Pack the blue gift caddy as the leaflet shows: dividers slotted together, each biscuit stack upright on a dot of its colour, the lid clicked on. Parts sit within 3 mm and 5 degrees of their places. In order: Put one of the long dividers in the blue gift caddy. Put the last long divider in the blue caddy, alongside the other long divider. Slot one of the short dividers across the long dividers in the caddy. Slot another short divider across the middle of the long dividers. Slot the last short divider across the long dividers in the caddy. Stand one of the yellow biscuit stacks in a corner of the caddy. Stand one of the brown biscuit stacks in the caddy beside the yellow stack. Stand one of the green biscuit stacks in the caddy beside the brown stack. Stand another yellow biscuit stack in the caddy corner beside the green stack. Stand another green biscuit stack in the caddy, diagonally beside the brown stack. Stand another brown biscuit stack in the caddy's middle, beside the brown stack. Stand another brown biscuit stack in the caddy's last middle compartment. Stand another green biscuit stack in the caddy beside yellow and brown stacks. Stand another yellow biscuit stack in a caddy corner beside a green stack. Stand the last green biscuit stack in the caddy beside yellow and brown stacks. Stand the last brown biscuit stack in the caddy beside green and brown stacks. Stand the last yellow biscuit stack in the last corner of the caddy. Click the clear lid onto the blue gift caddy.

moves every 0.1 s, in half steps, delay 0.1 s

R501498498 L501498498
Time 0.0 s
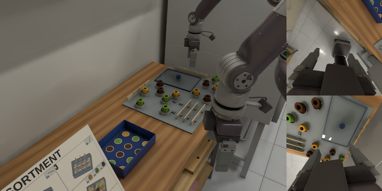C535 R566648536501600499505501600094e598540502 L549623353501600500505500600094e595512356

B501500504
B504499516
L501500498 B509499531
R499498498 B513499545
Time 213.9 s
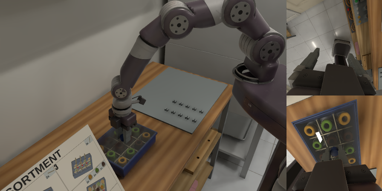C535 R483670415500600500423500564027e525557418 L552623290501600500459500591094e591512313

hold
R503500500
R503506500
R501506499
R501502499
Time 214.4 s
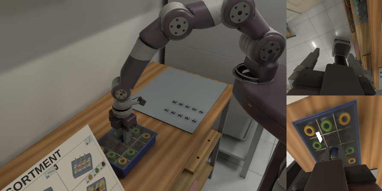C535 R483671415500600500423500564027e525558418 L552623290501600500459500591094e592512313

R503496500
hold
R503494500
hold
R503498500500500500515
hold
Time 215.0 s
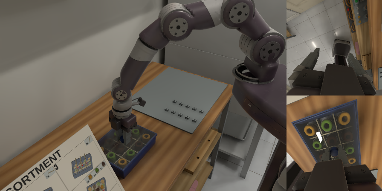C535 R483671415500600500423500564027e525558418 L552623290501600500459500591094e591512313

hold
hold
hold
hold
hold
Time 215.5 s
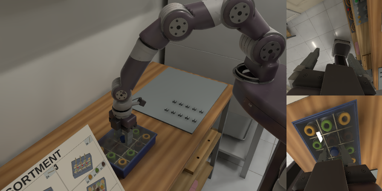C535 R483671415500600500423500564042e525558418 L552623290501600500459500591094e591512313

R503474500
R503448500500500500540
R503432500500500500540
R506426500499500499540
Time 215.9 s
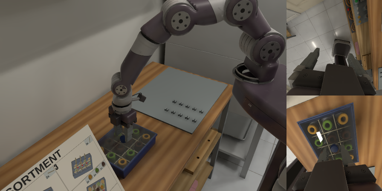C535 R484663415499600500423499564072e527551418 L553623290501600500459500591094e591512313

R508418500499500499522
R517414501
R535418503
R552430503
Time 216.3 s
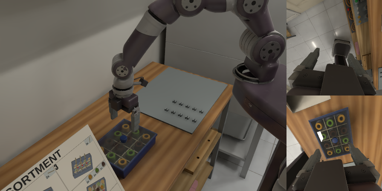C535 R486648415499600500423500564094e532541418 L552623290501600500459500591094e591512313

R561450504
R561470504
R551486505
R535494503
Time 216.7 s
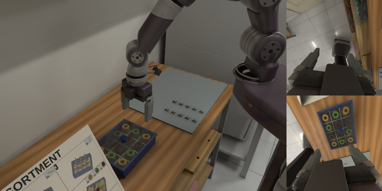C535 R499639416499600500423500564094e543528419 L553623290501600500459500591094e591512313

R521498502
hold
hold
hold
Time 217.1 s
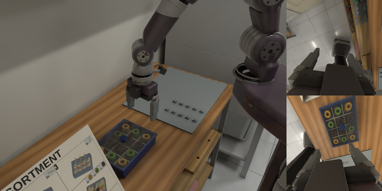C535 R501639416500600500423500564094e544527419 L553623290501600500459500591094e591512313

hold
hold
hold
hold
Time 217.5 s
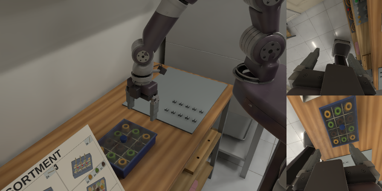C535 R501639416500600500423500564094e544527419 L553623290501600500459500591094e591512313

hold
hold
hold
hold
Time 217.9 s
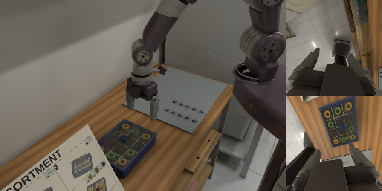C535 R501639416500600500423500564094e544527419 L553623290501600500459500591094e591512313

done
